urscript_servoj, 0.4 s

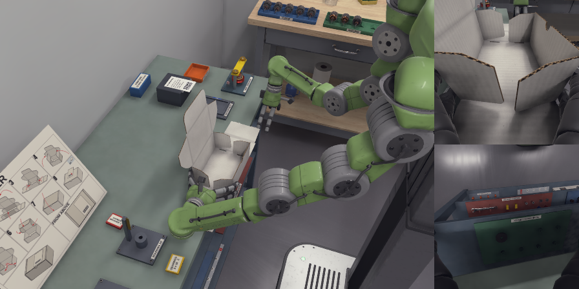R joints 33 -1 34 58 49 -118 -80, 439 -383 804, 0 18 -98, 4 98 18, 126, tips 18 -101 127, 18 102 129, -18 102 129, -18 -102 129. L joints 14 27 18 17 107 -119 8, 527 72 881, -5 -96 -29, -100 5 0, 126, tips 18 81 143, 18 -82 141, -18 -77 144, -18 81 143. Torso joints 788. Base. Camera 252 901 1921, 22 -68 -70, -95 -33 2
servoj([0.5744, -0.0249, 0.6001, 1.0089, 0.8488, -2.0619, -1.3971]) # right
rq_move(0) # right
set_thumb([0.018, -0.101, 0.127]) # right
set_index([0.018, 0.102, 0.129]) # right
set_middle([-0.018, 0.102, 0.129]) # right
set_ring([-0.018, -0.102, 0.129]) # right
servoj([0.2461, 0.4665, 0.3202, 0.2909, 1.8756, -2.0775, 0.1423]) # left
rq_move(0) # left
set_thumb([0.018, 0.081, 0.143]) # left
set_index([0.018, -0.082, 0.141]) # left
set_middle([-0.018, -0.077, 0.144]) # left
set_ring([-0.018, 0.081, 0.143]) # left
set_torso([0.788])
set_base([0.000, 0.000, 0.0000])

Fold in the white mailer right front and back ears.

set_thumb([0.018, -0.100, 0.127]) # right
servoj([0.2462, 0.4657, 0.3211, 0.2914, 1.8755, -2.0777, 0.1421]) # left
rq_move(24) # left
set_thumb([0.018, 0.065, 0.148]) # left
set_index([0.018, -0.061, 0.148]) # left
set_middle([-0.018, -0.056, 0.150]) # left
set_ring([-0.018, 0.056, 0.151]) # left
set_base([0.000, 0.000, -0.0001])
